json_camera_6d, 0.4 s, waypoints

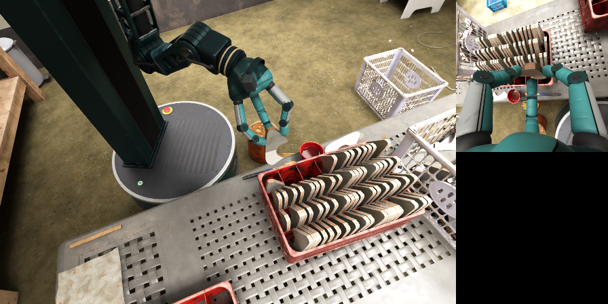R 93 -42 523, 44 85 27, -75 19 63, 23, tips 0 -27 152, 23 13 152, -4 3 144. Camera 697, -10 -57 -81
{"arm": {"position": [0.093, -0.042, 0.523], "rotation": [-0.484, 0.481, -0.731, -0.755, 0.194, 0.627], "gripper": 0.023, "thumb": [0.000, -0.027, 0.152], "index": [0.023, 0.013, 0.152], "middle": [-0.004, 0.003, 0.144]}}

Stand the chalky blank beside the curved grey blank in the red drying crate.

{"arm": {"position": [0.098, -0.008, 0.571], "rotation": [-0.484, 0.481, -0.731, -0.754, 0.195, 0.627], "gripper": 0.008, "thumb": [0.000, -0.010, 0.145], "index": [0.001, 0.001, 0.141], "middle": [-0.004, 0.003, 0.144]}}
